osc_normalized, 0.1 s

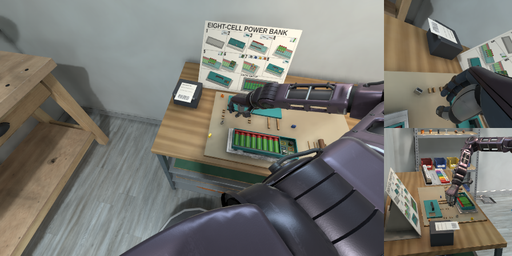R 406 -389 81, 0 0 -100, 100 7 0, 16, tips 13 25 105, 20 53 105, 5 53 105, -8 33 55, -18 32 50. Base. Camera 112 -36 612, 49 -25 -84, -46 -89 0

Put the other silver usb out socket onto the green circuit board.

[0.025, 0.067, -0.046, 0.005, -0.004, 0.053, 0.60, 0.000, 0.000, 0.000, 0.000, 0.000, 0.000, 0.000, 0.000, 0.000, 0.000, 0.000, 0.000, 0.000, 0.000, 0.000, 0.000, 0.000, 0.000]
